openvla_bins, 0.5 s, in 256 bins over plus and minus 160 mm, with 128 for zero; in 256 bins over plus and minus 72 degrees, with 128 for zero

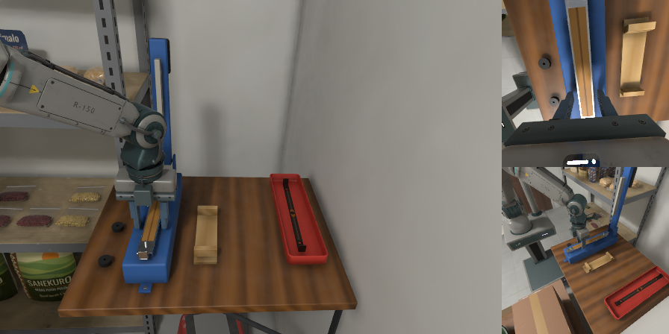R -211 116 729, -7 84 53, 99 2 10, 44. Base. Camera 575, 7 -85 -53

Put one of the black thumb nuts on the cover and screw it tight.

81 127 96 137 135 117 103 128 128 128
